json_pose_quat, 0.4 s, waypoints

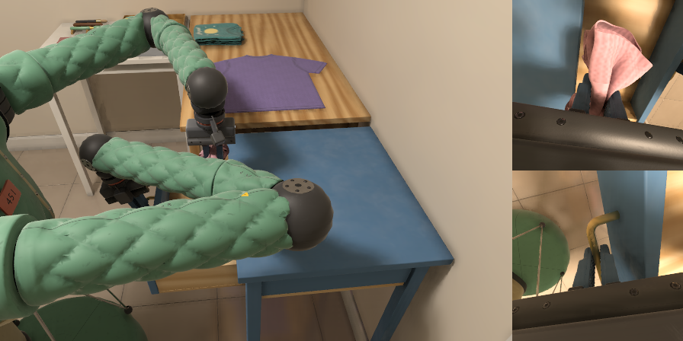R 377 74 696, 29 -8 -95, 92 -25 30, 10. L 569 38 829, 0 0 -100, -95 31 0, 17. Base. Camera 403 -649 1401, 29 71 -65, 93 -37 1
{"right": {"position": [0.377, 0.074, 0.696], "rotation": [0.122, 0.786, 0.599, 0.090], "gripper": 0.010}, "left": {"position": [0.569, 0.038, 0.829], "rotation": [0.000, -0.588, 0.809, -0.003], "gripper": 0.017}, "base": [0.000, 0.000, 0.000]}

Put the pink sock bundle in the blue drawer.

{"right": {"position": [0.376, 0.073, 0.696], "rotation": [0.120, 0.788, 0.598, 0.089], "gripper": 0.000}, "left": {"position": [0.516, 0.061, 0.781], "rotation": [-0.002, -0.604, 0.797, 0.001], "gripper": 0.015}}
